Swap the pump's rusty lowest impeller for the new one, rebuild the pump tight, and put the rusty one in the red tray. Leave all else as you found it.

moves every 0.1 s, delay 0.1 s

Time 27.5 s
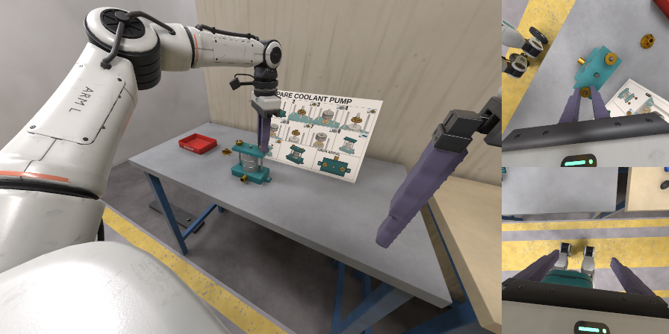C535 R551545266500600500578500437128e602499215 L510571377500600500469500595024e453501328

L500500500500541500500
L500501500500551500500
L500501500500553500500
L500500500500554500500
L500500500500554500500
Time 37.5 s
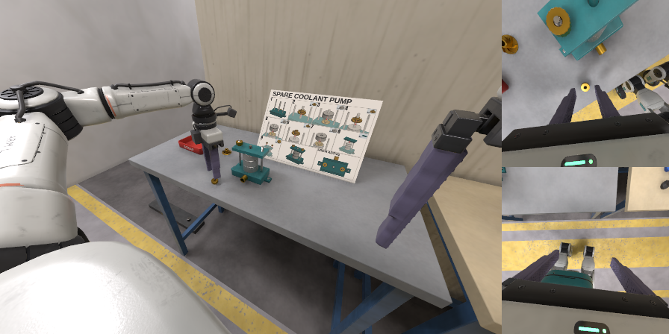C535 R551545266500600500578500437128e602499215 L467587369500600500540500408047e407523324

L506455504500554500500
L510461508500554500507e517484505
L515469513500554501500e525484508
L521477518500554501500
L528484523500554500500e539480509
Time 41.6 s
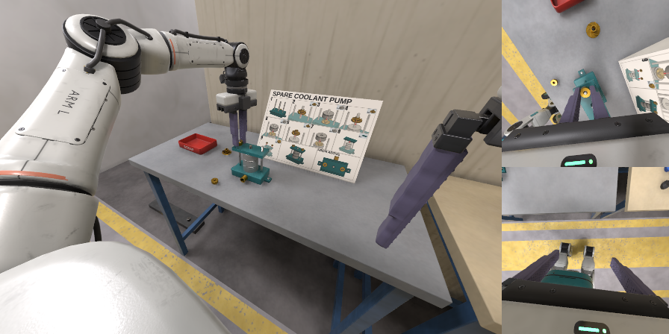C535 R551545266500600500578500437128e602499215 L490571388500600500565500576023e444503329

L500500500500445500500e499501501
L500500500500445500500
L500500500500445500500
L500500500500448500515
L500500500500465500511
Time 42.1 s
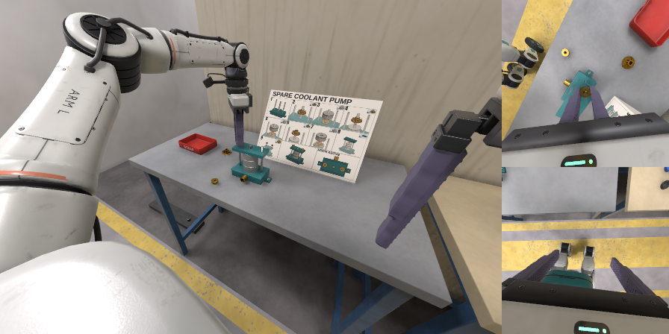C535 R551545266500600500578500437128e602499215 L490571388500600500460500592023e444502328

L500500500500488500500
L500500500500518500500
L500500500500542500500
L500501500500553500500
L500501500500555500500
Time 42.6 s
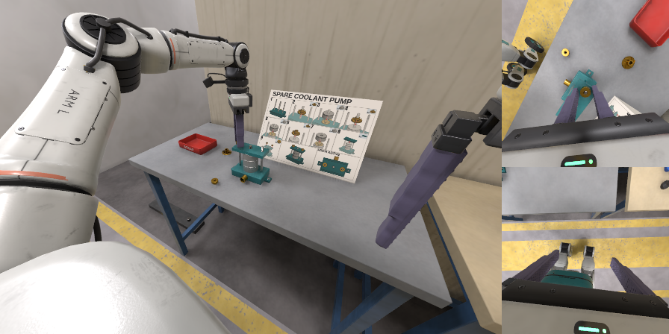C535 R551545266500600500578500437128e602499215 L490571388500600500488500599034e444503329

L500500500500555500500
L500500500500555500500
L500500500500555500500
L500500500500555500500
L500500500500554500500
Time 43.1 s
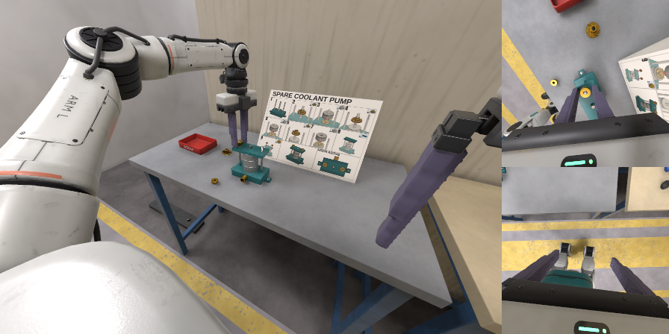C535 R551545266500600500578500437128e602499215 L490571388500600500580500560034e442506330

L500500500500554501500
L500500500500555501500
L500500500500555500500
L500500500500555500500
L500500500500555500500
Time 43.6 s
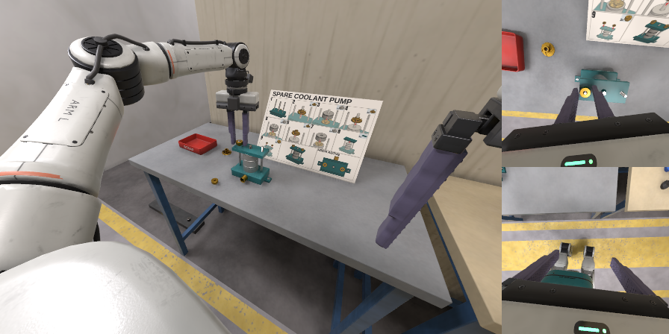C535 R551545266500600500578500437128e602499215 L490571388500600500593500463034e441509331

L500500500500554500500
L499500500500554500500
L500500500500555500500
L500500500500555500500
L500500500500555500500
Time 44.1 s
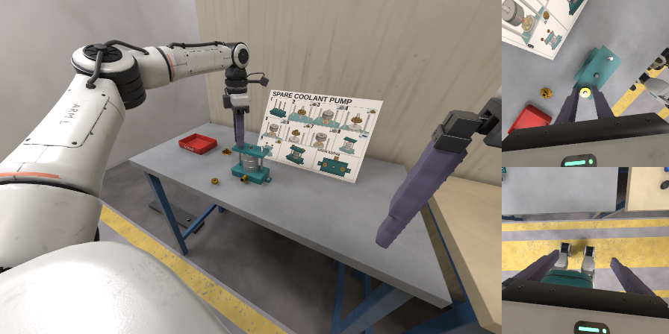C535 R551545266500600500578500437128e602499215 L490571388500600500515500401034e440511332

L500500500500555500500
L500501500501555500500
L500500500501554500500
L500500500500554500500
L500500501500555500500
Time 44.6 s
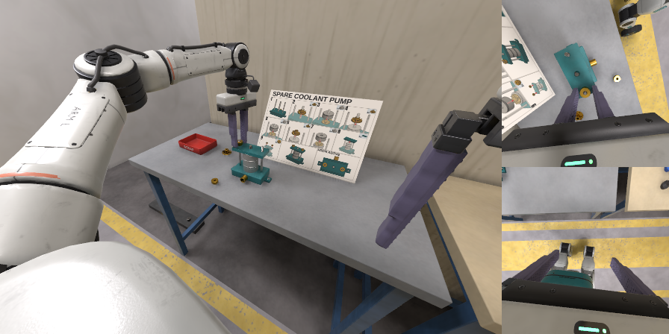C535 R551545266500600500578500437128e602499215 L490571388500600500417500445034e439513333

L500500501500555500500e502497499
L500500500500551500480
L501499500500535500500
L500500500500517500500
L500500500
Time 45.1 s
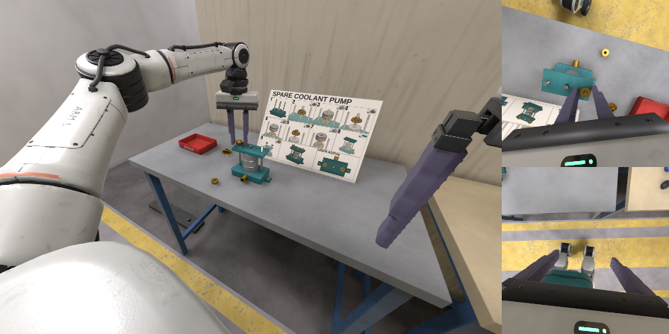C535 R551545266500600500578500437128e602499215 L490571388500600500401500515034e440513333

hold
hold
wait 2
L500500500500477500500
L500500500500454500500
L500500500500446500500
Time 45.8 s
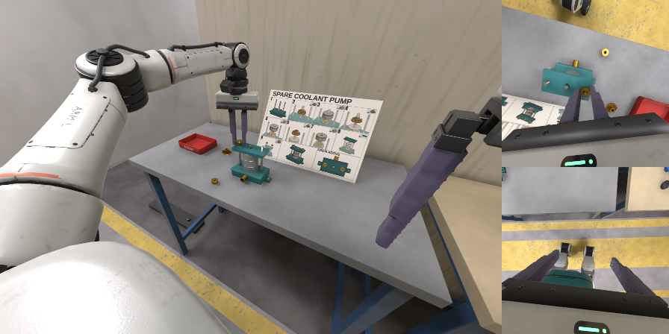C535 R551545266500600500578500437128e602499215 L490571388500600500400500503023e440513333

L500500500500445500500
L500500500500445500500
L500500500500445500500
L500500500500445500500
L500500500500445500500
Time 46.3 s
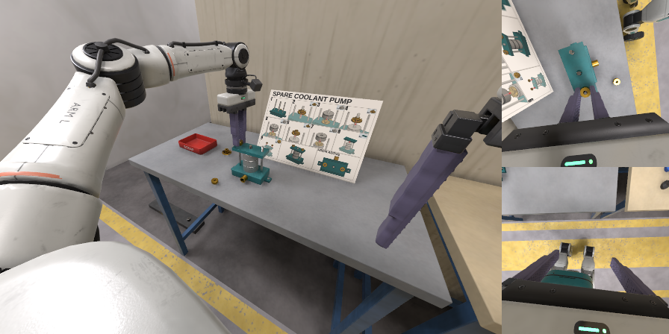C535 R551545266500600500578500437128e602499215 L490571388500600500446500416023e440510332

L500500500500446500500
L500500500500446500500
L500500500500445500500
L500500500500445500500e504491496
L500500500500445500500
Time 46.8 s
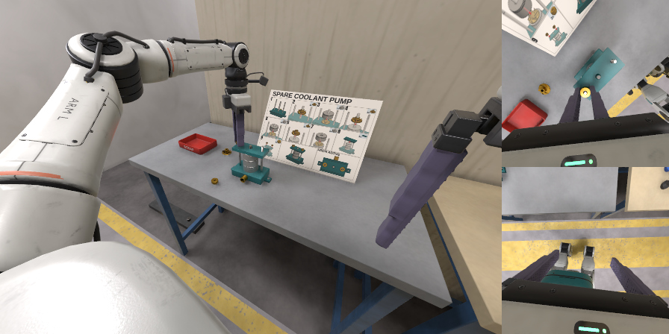C535 R551545266500600500578500437128e602499215 L490571388500600500554500416023e442506330

L500500500500445500500
L500500500500445500500
L500500500500445500500
L500500500500445500500e503498500
L500500501500445500500
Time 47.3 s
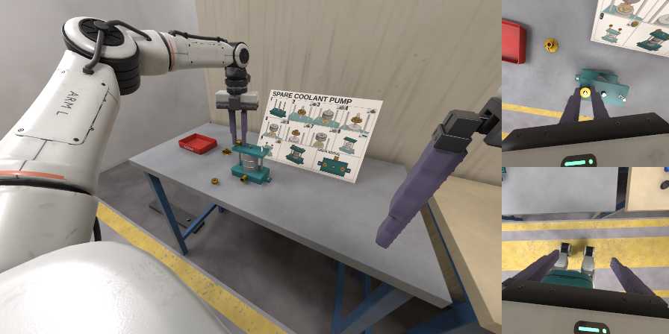C535 R551545266500600500578500437128e602499215 L490571388500600500600500493023e443504329

L500500500500445500500e501500500
L500500500500445500500e499503502
L500500500500445500500
L500500500500445500500e500500500
L500500500500445500500
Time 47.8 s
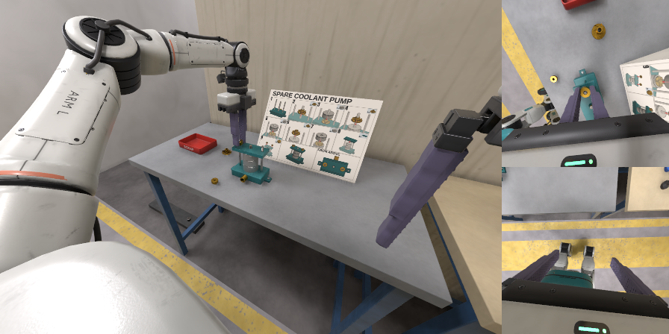C535 R551545266500600500578500437128e602499215 L490571388500600500556500583023e444503329

L500500500500445500500
L500500500500446500500
L500500500500449500515
L500500500500465500511
L500500500500487500500
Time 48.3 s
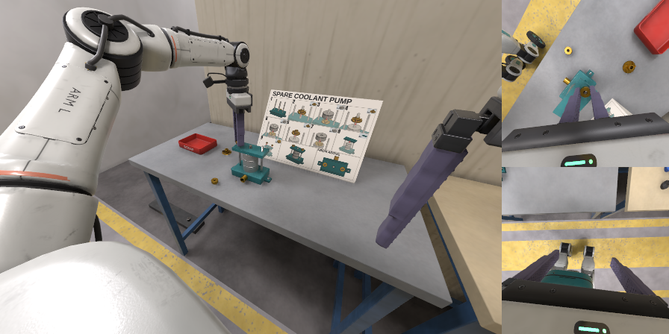C535 R551545266500600500578500437128e602499215 L490571388500600500460500591023e445501328

L500500500500518500500
L500500500500543500500
L499501500500553500500
L500500500500554500500
L500500500500555500500
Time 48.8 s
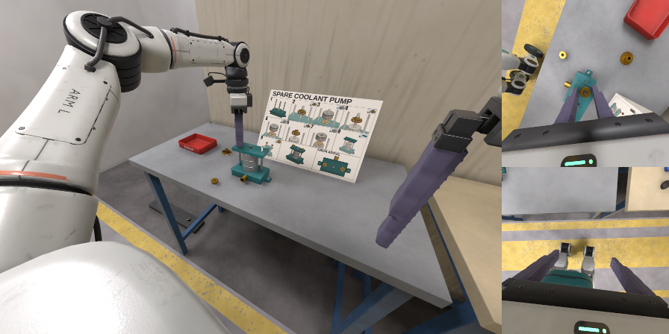C535 R551545266500600500578500437128e602499215 L490571388500600500498500600034e444503329

L500500500500555500500
L500500500500555500500
L500500500500554500500
L500500500500554500500
L500500500500555500500
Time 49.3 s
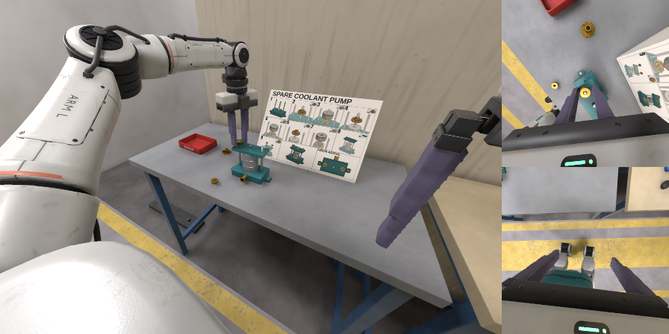C535 R551545266500600500578500437128e602499215 L490571388500600500585500553034e442506330

L500500500500555500500
L500500500500555501500
L500500500500555501500
L500500500500554500500
L500500500500554500500
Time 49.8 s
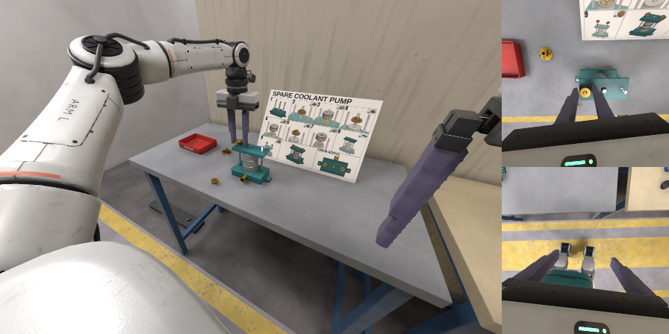C535 R551545266500600500578500437128e602499215 L490571388500600500589500453034e441509331

L500500500500555500500
L500500500500555500500
L500501500500555500500
L500500500500555500500
L500500500500555500500
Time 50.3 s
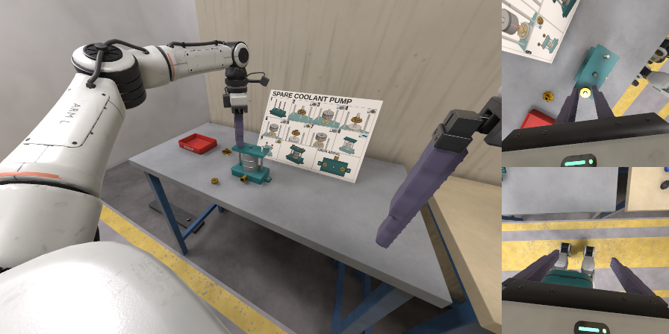C535 R551545266500600500578500437128e602499215 L490571388500600500505500400034e440511332

L500500500501554500500
L500500500501554500500
L500500500500555500500e500499500
L500500500500555500500
L500499500500555500500
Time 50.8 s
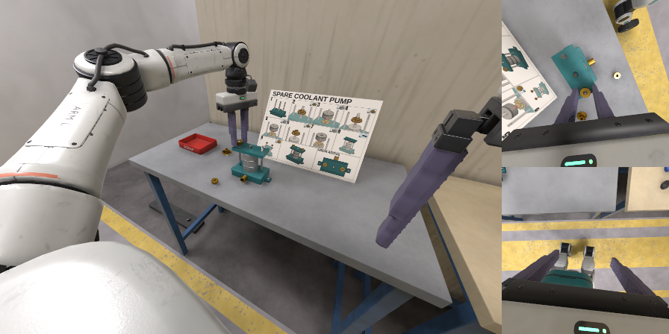C535 R551545266500600500578500437128e602499215 L490571388500600500417500444034e440512333

L500500500500551500480
L500500501500534500500
L500501500500516500500
L500500500500506500500
L500500500
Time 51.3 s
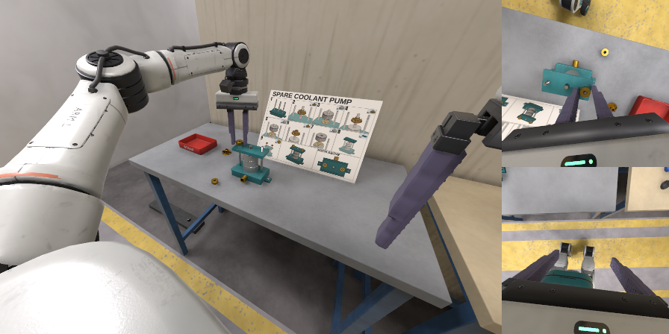C535 R551545266500600500578500437128e602499215 L490571388500600500401500516024e440513333

hold
hold
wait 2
L500500500500477500500
L500500500500454500500
L500500500500446500500
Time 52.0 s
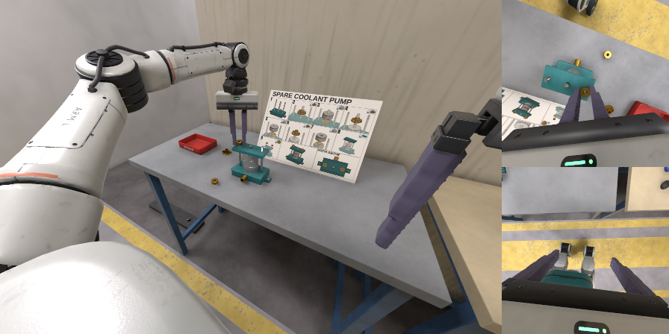C535 R551545266500600500578500437128e602499215 L490571388500600500400500493023e440513333

L500500500500445500500
L500500500500445500500
L500500500500445500500
L500500500500445500500
L500500500500446500500
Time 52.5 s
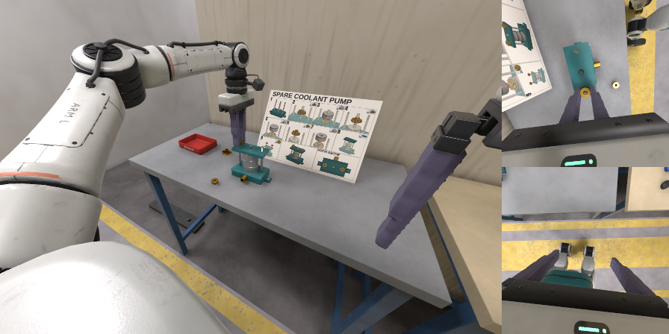C535 R551545266500600500578500437128e602499215 L490571388500600500456500410023e440511332

L500500500500446500500
L500500500500445500500
L500500500500445500500
L500500500500445500500
L500500500500445500500
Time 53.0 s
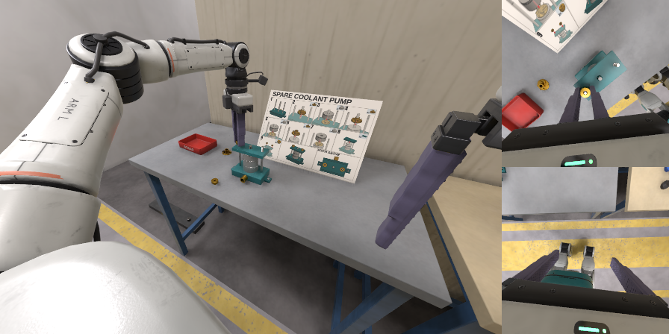C535 R551545266500600500578500437128e602499215 L490571388500600500562500422023e441507331

L500500500500445500500
L500500500500445500500
L500500500500445500500
L500500500500445500500
L500500500500446500500
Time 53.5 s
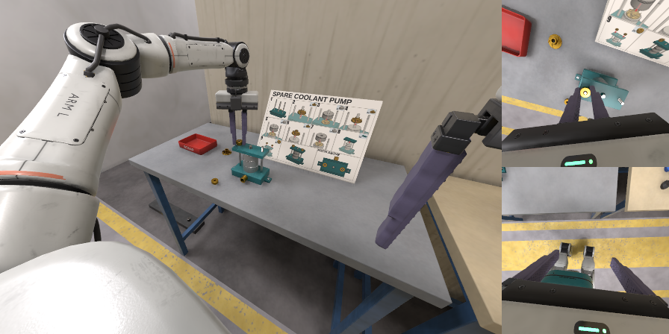C535 R551545266500600500578500437128e602499215 L490571388500600500600500504023e442505330

L500500500500446500500
L500500500500445500500e501499499
L500500500500445500500e499503501
L500500500500445500500
L500500500500445500500e500499499
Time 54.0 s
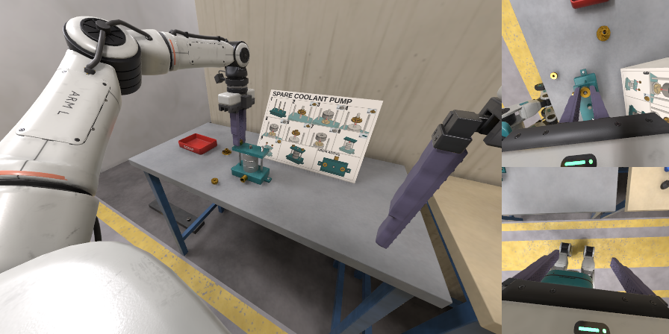C535 R551545266500600500578500437128e602499215 L490571388500600500548500588023e443504329

L500500500500445500500
L500500500500445500500e500498499
L500500500500449500514
L500500500500466500511
hold
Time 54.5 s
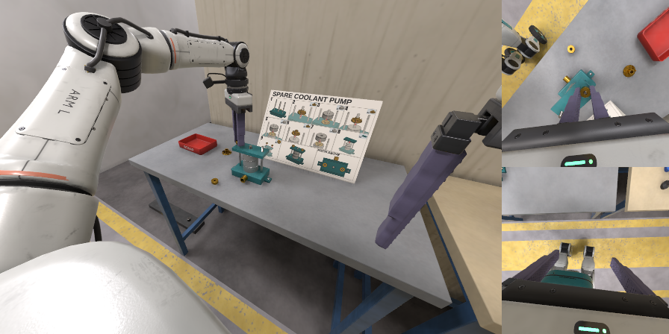C535 R551545266500600500578500437128e602499215 L490571388500600500454500589027e444503329

L500500500500517500500
L500500500500543500500
L500500500500553500500
L500500500500555500500
L500500500500555500500
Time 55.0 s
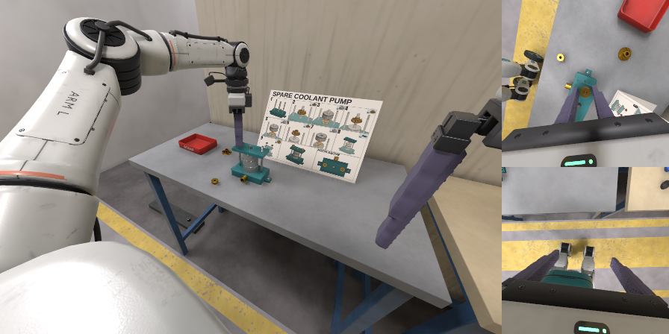C535 R551545266500600500578500437128e602499215 L490571388500600500508500600034e443504329

L500501500500555500500
L500500500500555500500
L500500500500555500500
L500500500500554500500
L500500500500554500500
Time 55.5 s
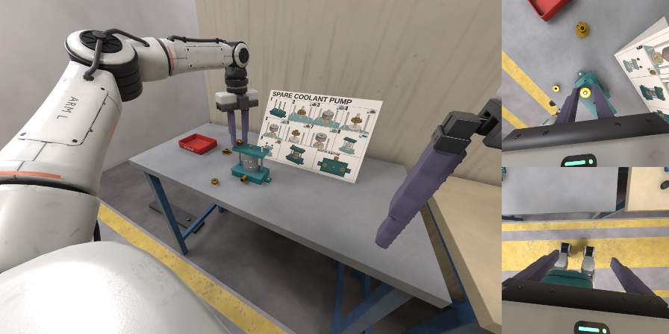C535 R551545266500600500578500437128e602499215 L490571388500600500590500543034e441507330

L500500500500555500500
L500500500500555501500
L500500500500555501500
L500500500500555500500
L499500500500554500500
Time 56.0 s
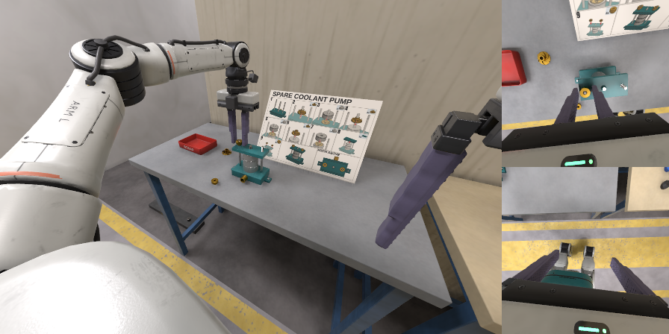C535 R551545266500600500578500437128e602499215 L490571388500600500577500436034e440510332

L500501500500554500500
L501500500500555500500
L500500500500555500500
L500500500500555500500
L500500500500555500500
